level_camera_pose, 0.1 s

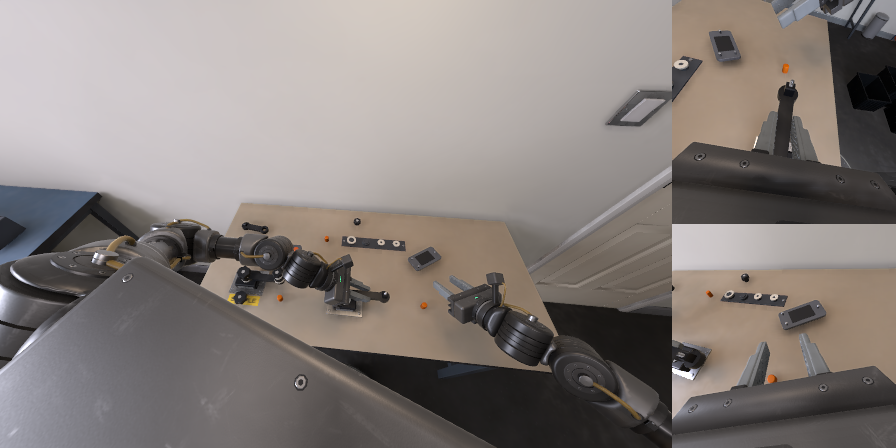R 307 594 260, -25 57 78, 95 -1 31, 43. L 83 621 241, 80 60 -7, -9 0 -100, 20. Head 25 52. Camera 705, 0 78 62, 100 0 0
R577648315475557578595499531043 L521655310580560493491500400020 E500500

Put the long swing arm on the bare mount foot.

L520657310580560493490501400011
